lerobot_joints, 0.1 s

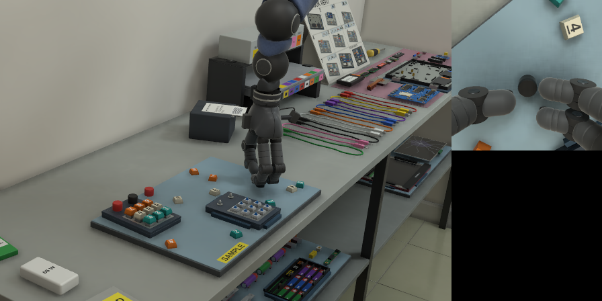R joints 109 18 -128 116 -54 2 42, 643 -36 37, 1 1 -100, -77 64 -1, 20, tips 0 -22 159, 15 20 160, -15 20 160. Torso joints 684. Base. Camera 38 1236 654, 44 -82 -37, -86 -50 7
{"j1.pos": 108.9, "j2.pos": 18.2, "j3.pos": -127.8, "j4.pos": 115.6, "j5.pos": -54.1, "j6.pos": 2.5, "j7.pos": 42.2, "grip.pos": 13, "thumb_x.pos": 0.0, "thumb_y.pos": -21.8, "thumb_z.pos": 158.9, "index_x.pos": 15.2, "index_y.pos": 20.0, "index_z.pos": 160.4, "middle_x.pos": -15.2, "middle_y.pos": 20.4, "middle_z.pos": 159.9, "t1.pos": 684.2, "forward.pos": 0.0, "left.pos": 0.0, "turn_left.pos": 0.0}

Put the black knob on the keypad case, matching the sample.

{"j1.pos": 108.2, "j2.pos": 18.0, "j3.pos": -127.9, "j4.pos": 115.3, "j5.pos": -54.0, "j6.pos": 1.9, "j7.pos": 42.1, "grip.pos": 13, "thumb_x.pos": 0.0, "thumb_y.pos": -22.2, "thumb_z.pos": 158.6, "index_x.pos": 15.2, "index_y.pos": 19.9, "index_z.pos": 160.3, "middle_x.pos": -15.2, "middle_y.pos": 20.0, "middle_z.pos": 160.7, "t1.pos": 684.2, "forward.pos": 0.0, "left.pos": 0.0, "turn_left.pos": 0.0}
